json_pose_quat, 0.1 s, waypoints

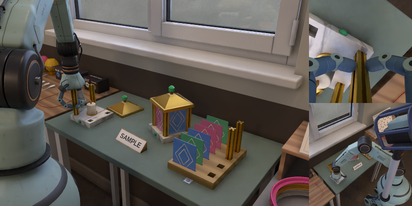R 363 368 54, 0 1 -100, -3 100 1, 16, tips 0 -16 132, 15 8 132, -14 8 132. Base. Camera -244 -575 547, 69 60 -41, 65 -76 -1
{"arm": {"position": [0.363, 0.368, 0.054], "rotation": [0.002, -0.013, 1.000, 0.004], "gripper": 0.016, "thumb": [0.000, -0.016, 0.132], "index": [0.015, 0.008, 0.132], "middle": [-0.014, 0.008, 0.132]}, "base": [0.000, 0.000, 0.000]}

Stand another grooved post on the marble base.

{"arm": {"position": [0.363, 0.368, 0.047], "rotation": [0.000, -0.006, 1.000, 0.002], "gripper": 0.001, "thumb": [0.000, -0.013, 0.130], "index": [0.006, 0.006, 0.127], "middle": [-0.007, 0.006, 0.128]}}
